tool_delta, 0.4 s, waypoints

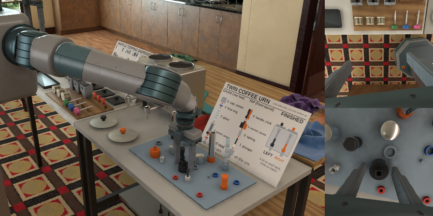R 88 755 1155, 0 100 0, 70 0 -71, 61. L -649 359 1810, 0 100 0, 71 0 -71, 128. Base. Camera 790, 0 41 91, 100 -1 0

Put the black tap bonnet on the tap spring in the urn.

R500500508500500500500 L500500500 B500500500
